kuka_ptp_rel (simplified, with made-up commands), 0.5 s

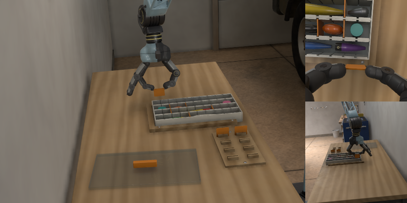R joints -2 80 -48 102 -89 -59 106, 591 -297 79, 6 20 -98, 92 -38 -2, 33, tips 0 -30 158, 30 111 167, 0 26 160, -30 111 168. Torso joints 814. Camera 1319 1208 723, -39 -84 -38, -89 45 -7

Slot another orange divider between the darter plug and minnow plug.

PTP_REL {A1 -0.88, A2 -2.69, A3 1.29, A4 5.46, A5 5.33, A6 2.72, A7 12.12}
GRIP(17.6)
